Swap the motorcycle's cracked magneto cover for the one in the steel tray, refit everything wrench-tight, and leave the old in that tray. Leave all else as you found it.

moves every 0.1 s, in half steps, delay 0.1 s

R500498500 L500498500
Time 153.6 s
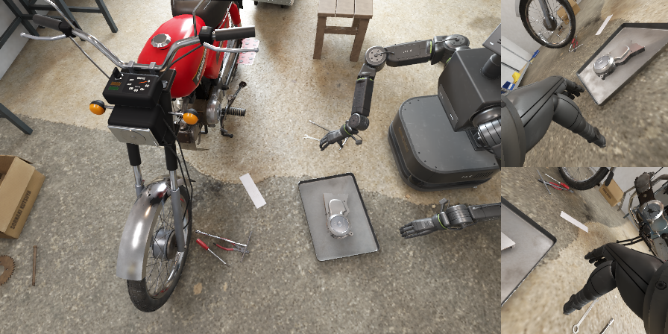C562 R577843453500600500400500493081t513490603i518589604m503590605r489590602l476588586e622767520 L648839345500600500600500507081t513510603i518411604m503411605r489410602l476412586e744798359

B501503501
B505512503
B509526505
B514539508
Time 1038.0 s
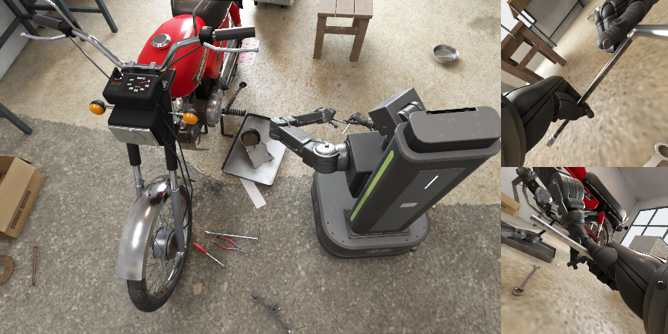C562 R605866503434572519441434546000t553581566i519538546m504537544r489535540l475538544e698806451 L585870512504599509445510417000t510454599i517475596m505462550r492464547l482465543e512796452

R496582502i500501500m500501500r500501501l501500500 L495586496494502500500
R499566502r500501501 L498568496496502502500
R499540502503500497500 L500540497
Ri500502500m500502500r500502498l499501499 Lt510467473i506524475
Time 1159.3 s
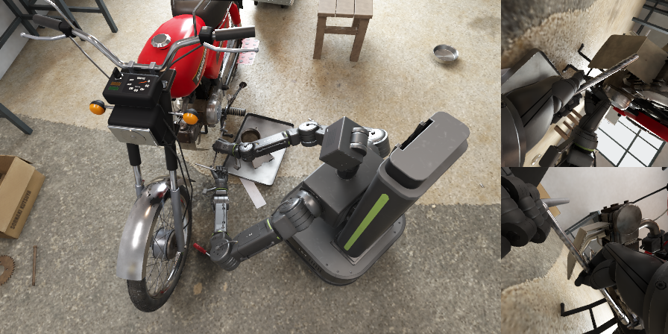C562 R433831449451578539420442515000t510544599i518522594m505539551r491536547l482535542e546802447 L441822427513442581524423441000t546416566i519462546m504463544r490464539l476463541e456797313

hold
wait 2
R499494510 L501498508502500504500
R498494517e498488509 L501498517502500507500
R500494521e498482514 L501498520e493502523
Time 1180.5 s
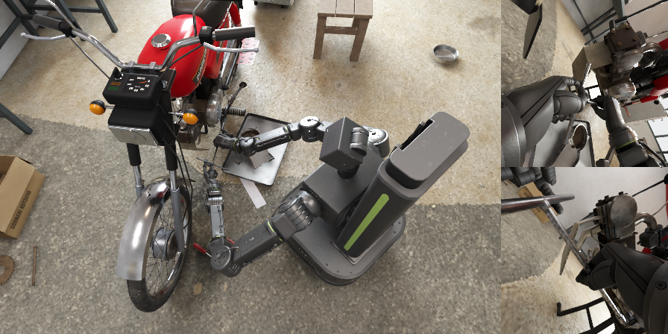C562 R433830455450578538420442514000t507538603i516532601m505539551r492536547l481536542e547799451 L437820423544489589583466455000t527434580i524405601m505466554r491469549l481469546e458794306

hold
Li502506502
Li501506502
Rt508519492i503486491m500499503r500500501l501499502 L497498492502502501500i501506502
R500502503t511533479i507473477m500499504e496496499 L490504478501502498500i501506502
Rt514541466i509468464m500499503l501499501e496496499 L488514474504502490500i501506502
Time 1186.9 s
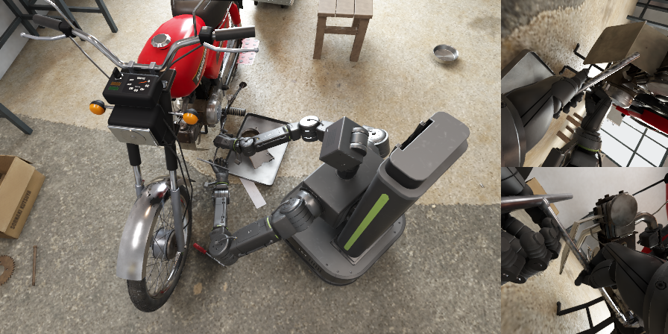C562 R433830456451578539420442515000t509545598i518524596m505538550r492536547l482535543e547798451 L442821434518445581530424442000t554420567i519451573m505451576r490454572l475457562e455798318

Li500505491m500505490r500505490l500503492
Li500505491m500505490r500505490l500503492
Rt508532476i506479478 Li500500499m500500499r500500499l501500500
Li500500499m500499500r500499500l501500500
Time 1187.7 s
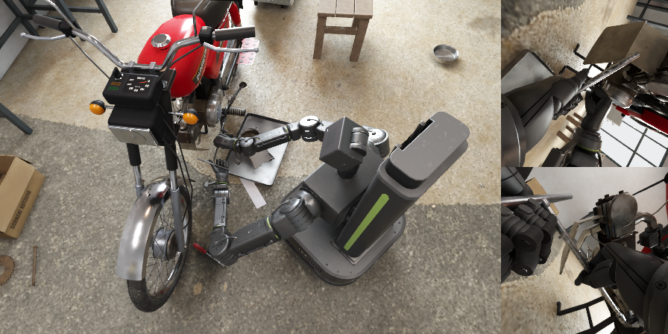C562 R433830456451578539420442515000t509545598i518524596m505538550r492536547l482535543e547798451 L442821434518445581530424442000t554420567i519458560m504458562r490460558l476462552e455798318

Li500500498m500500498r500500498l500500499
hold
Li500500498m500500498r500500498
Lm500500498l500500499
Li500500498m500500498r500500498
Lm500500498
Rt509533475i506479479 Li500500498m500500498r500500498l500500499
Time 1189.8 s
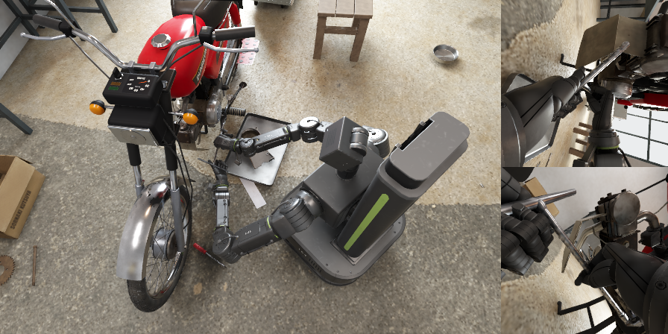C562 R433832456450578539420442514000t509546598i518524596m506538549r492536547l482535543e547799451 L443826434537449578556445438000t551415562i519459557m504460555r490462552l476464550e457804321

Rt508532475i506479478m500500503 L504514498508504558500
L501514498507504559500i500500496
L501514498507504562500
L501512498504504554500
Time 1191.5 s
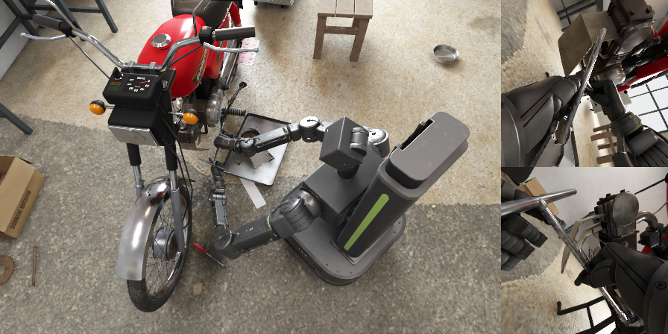C562 R433831456450578539420442514000t509546598i518524596m505538549r492536547l482535543e547799451 L444830434558466574572479434000t553419567i519459550m504462546r490463545l475462545e458807326

Ri506480479 Li500499496r500499497
Lr500498497l500500499
Lt499500500
Lr500498497
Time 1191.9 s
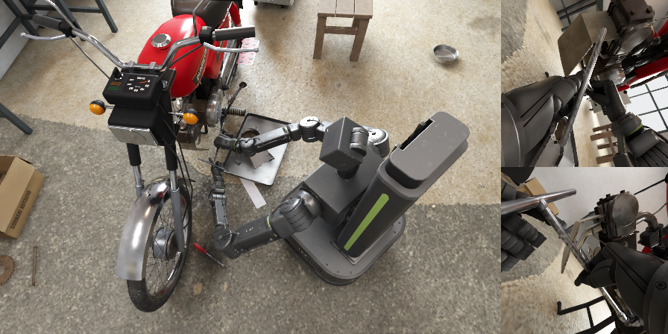C562 R434831455451578539420442514000t509546598i518523595m505538549r492536547l482535543e547799451 L444830434558466574572479434000t554419567i519460548m504462545r490464543l476462544e458807326

R500498503 L498500499t498499499l500499499
L490504502t497498499r499498497
R500498503500500500500 L482506503498500499500i500499498m500499498r500499499l499500500
L477508499498500493500t499500500i500501511m500502513r500502514l500501511
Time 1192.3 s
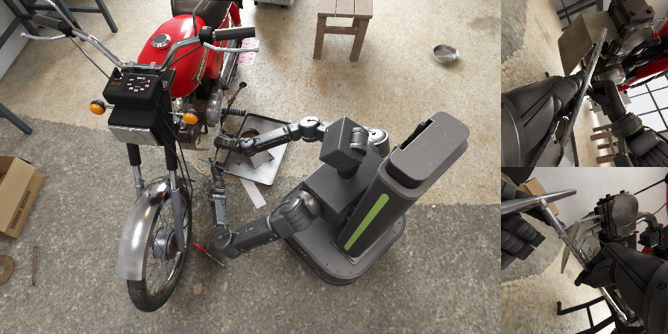C562 R434831455451578539420442514000t509546598i518523595m505538549r492536547l482535543e547799451 L444830434558466574572479434000t552418567i519460548m504462545r490464541l476462544e458807326

R502496501 L480506496498500485500t503502501i499490532m500492535r501493535l499491527
Rt508533474i505481480 L485502492497500473500t504502501i500473539m500471546r499473546l499483529
L492500493493500465500l498482520
L498498493492500461500i501480511m501476515r501477515
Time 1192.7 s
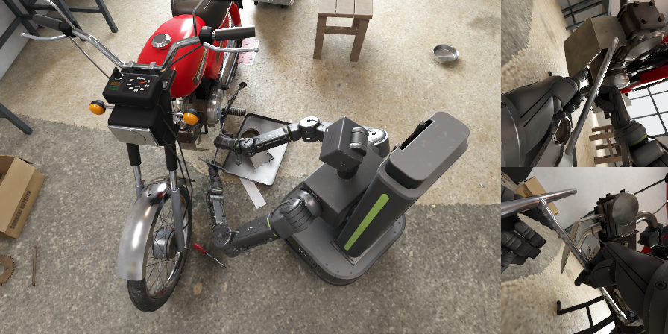C562 R434831456451578539420442515000t509546598i518523595m505538549r492536547l482535543e547799451 L440832434555462574570473434000t553419567i518455576m504458577r490461573l475457568e457806327

L501496493493500459500i501491503m499487504r499489504l499493503
L501496493493500459500r499494501
L504494493493500459500
L504494493493500459500
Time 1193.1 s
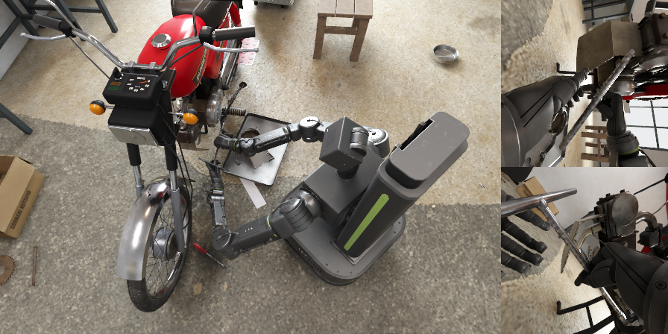C562 R434831456451578540420442515000t509546598i518523595m505538549r492536547l482535543e547799451 L439831433545453576561455435000t554419567i519433588m504431593r490436589l474443576e457805325

Rt508533473i505481481 L504492493493502459500
L505494494493502459500
L502494494493502462500
L502496494494500468500
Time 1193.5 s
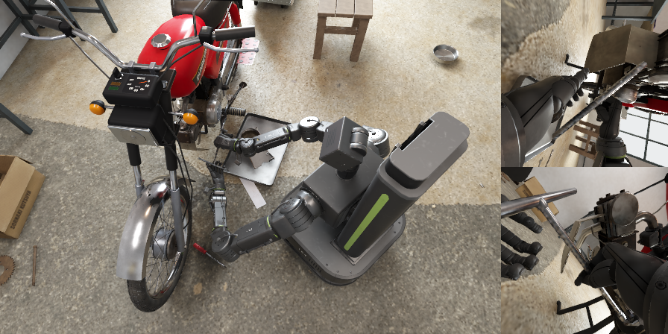C562 R434831456451578540420442515000t509546598i518524596m505538549r492536547l482535543e547799451 L439830432533447578548439437000t554419567i520432588m504430593r489434589l474442577e456803322

Rt508533474i506480479 L503494497497500476500
L503496497498500487500
hold
hold
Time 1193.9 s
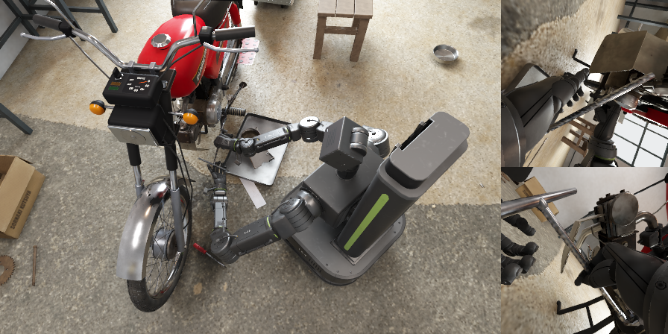C562 R434831456451578540420442515000t509546598i518524596m505538549r492536547l482535543e547799451 L439830431524444579537430439000t554419567i520432588m504430593r489434589l474442577e456801321

Ri505481481
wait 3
L505490504
L510482506
L516470512500498500500
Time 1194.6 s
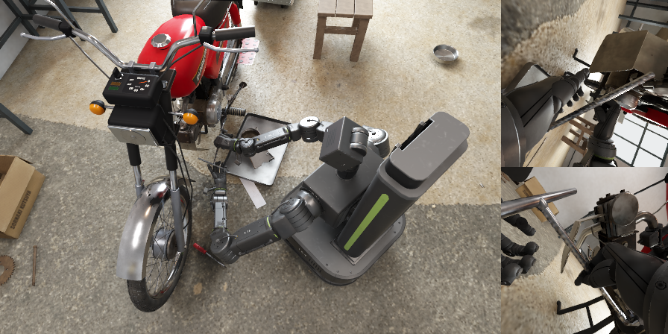C562 R434831456451578540420442515000t509546598i518524596m505538549r492536547l482535543e547799451 L440829431524444579537430439000t554419567i520432588m504430593r489434589l474442577e456801320

L522466514
L521466513500496500500
L518472510
hold
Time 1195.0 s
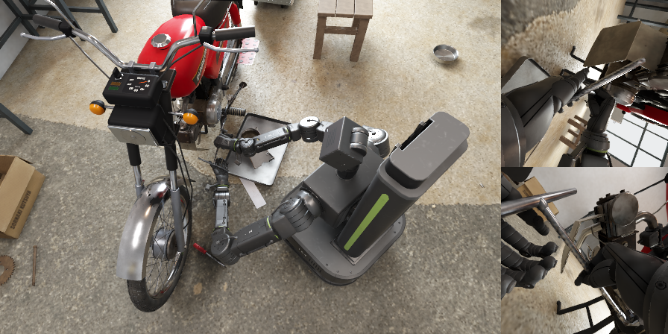C562 R434831456451578540420442515000t509546598i518524596m505538549r492536547l482535543e547799451 L443824433523444580538430440000t554419567i520432588m504430593r489434589l474442577e456801319

hold
Lt501501500
L503496503t500500499i500506497m500507497r501507497l501505497
Li499511494m500512493r501511494l501509494
Li499510494m500512493r501511493
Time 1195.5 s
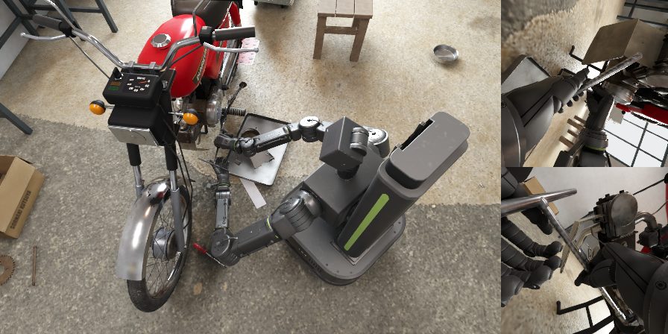C562 R434831456451578539420442515000t509546598i518523595m505538549r492536547l482535543e547799451 L444823434523445580538430440000t554420567i520434588m504431592r489436588l474443576e456801318

Rt508534472i505482482 Li499509493m500510492r500510492l501508494
Lt500500501i500508492m500509491r500509492l501506493
Li500507492m501508491r500508491l501506493
Li500506492m501507491r500506491l500504492
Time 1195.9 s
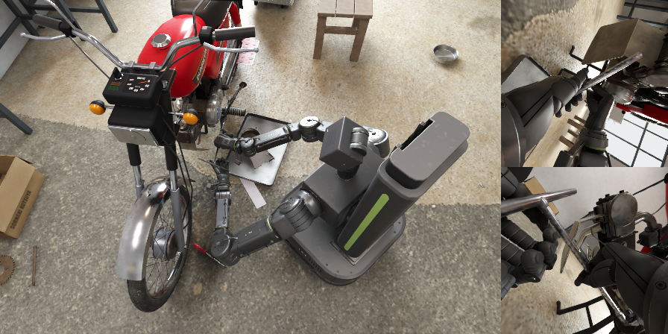C562 R434831456451578539420442515000t509546598i518523595m505538549r492536547l482535543e547799451 L444823434523445580538430440000t554419567i519447579m504446582r490450578l475454568e456801318

Li500505492m500506491r500505491l500503492
Li500505491m500506490r500505491l500503492
Li501505491m499506490r500505490l500504492
Li500505491m500505490r500504490l500504492
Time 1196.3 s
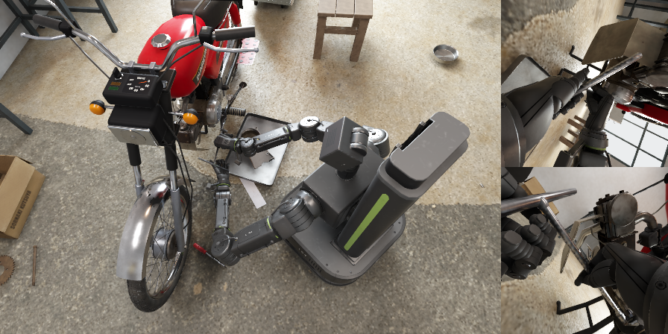C562 R434831456451578539420442515000t509546598i518523596m505538549r492536547l482535543e547799451 L444823434523445580538430440000t554419567i519454568m504454570r490457567l475459557e456801318

Lm500503495r500503494l500502495
Li499500500m501500500r500499500l500500501
Li500500499m500500499r500500499l501500500
Li500500498m500500498
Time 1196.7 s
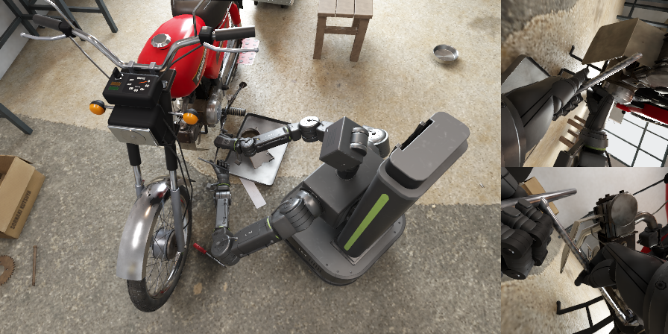C562 R434831456451578539420442515000t509546598i518523595m505538549r492536547l482535543e547799451 L444823434523445580538430440000t554419567i519458560m504459562r490461558l475462551e456801319

Lm500500497r500500498l500500499
Ri505482483 Li500500497m500500496r500500497l500500499
Li500500497
Li500500496m500500496r500500497l500500498
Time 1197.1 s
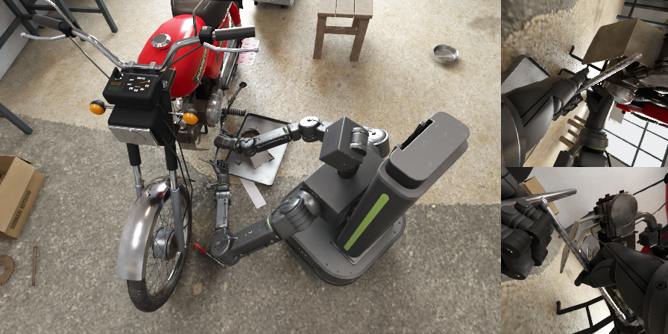C562 R434831456451578539420442515000t509546598i518523595m505538549r492536547l482535543e547799451 L444823434523445580538430440000t554419567i519459560m504459560r490460557l476462551e456801319

Ri505480480 Lm500500496r500500497
Li501500496m500500496r500500497
Lm500499496r500500497l500500498
Li500500496m500499496r500499497
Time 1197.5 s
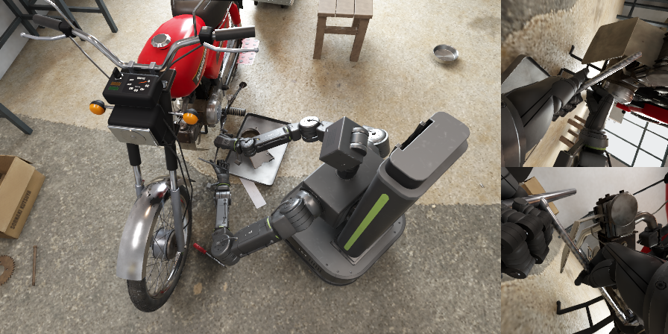C562 R434831456451578539420442515000t509546598i518524596m505538549r492536547l482535543e547799451 L444823434524445580538430440000t554419567i519459558m504459555r490460553l476462549e456801319

Li500500496m500499496r500499497
Lm500499496r500499497l500500498
Li500500496m500499496r500499497
Lm500499496r500499497
Li500500496r500499497l499500499
Ri505482482 Lm500499496l499500499
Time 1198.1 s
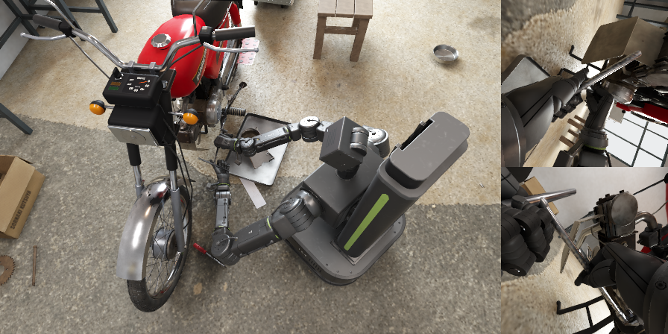C562 R434831456451578540420442515000t509546598i518523596m505538549r492536547l482535543e547799451 L444823434524445580539430440000t554419567i519460557m504459553r490461549l476462546e456801319

Lr500499497
Li501500496m500499496l500499499
L499496502r500499497l500499499
L497496500m500499496
Li500500496r500499497l500499499
Lm500499496
hold
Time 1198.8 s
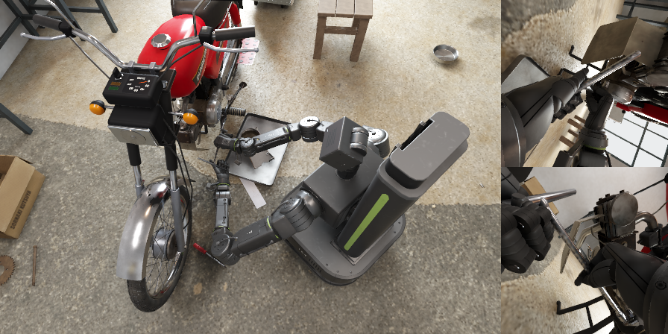C562 R434831456451578539420442515000t509546598i518524596m505538550r492536547l482535543e547799451 L444823434524445580539430440000t554419567i519461556m504460553r490462547l475462544e456801319

Li500500496r499499497l500499499
hold
L500496497
L500494494501498493500i500499496r500499497
L501494493499498492500i500499496l500500499
Lr500499497
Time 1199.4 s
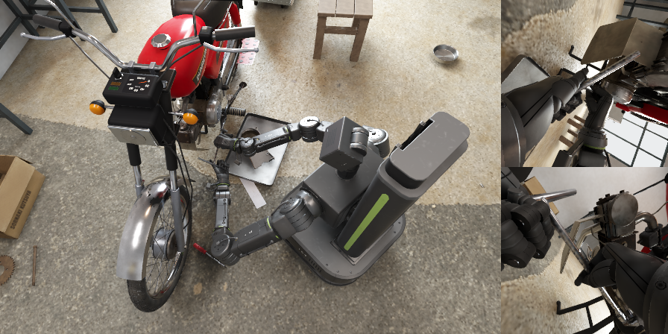C562 R434831456451578540420442515000t509546598i518523595m505538550r492536547l482535543e547799451 L443822434523444580538430440000t554419567i519462554m504460553r489463546l475462544e456801319

Li501499496m500499495
Ri505482483 L500498497i501499496r500498497l500499499
Li501499496r500498497
Li500499496
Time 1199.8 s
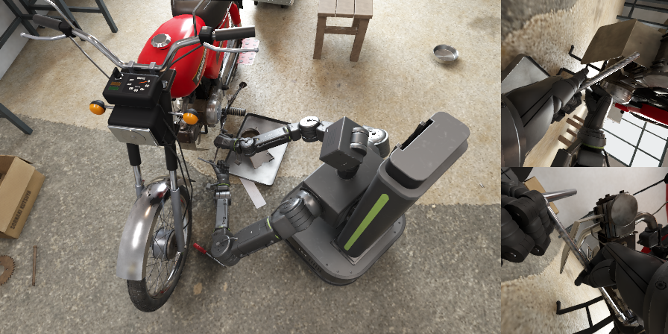C562 R434830456451578540420442515000t509546598i518524596m505538550r492536547l482535543e547799451 L443822433523444579538430440000t554419567i519463550m504461552r489463544l475462544e456801318

Ri505480480 Lm500498495r500498497
Li500498498r500498497
Lm500498496
Li500497499m500498496r500498497
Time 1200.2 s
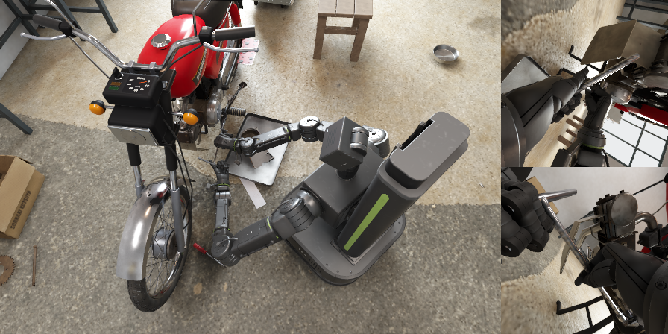C562 R434830456451578540420442515000t509546598i518524596m505538550r492536547l482535543e547799451 L443822433522443579538430440000t554419567i519462547m504462549r490464541l475462544e456801318

L501500498
R497504503 L496506502498500499500t499500500m501498496
R495504503 L492512503499502504500
Ri505481482 L495514503500502516500
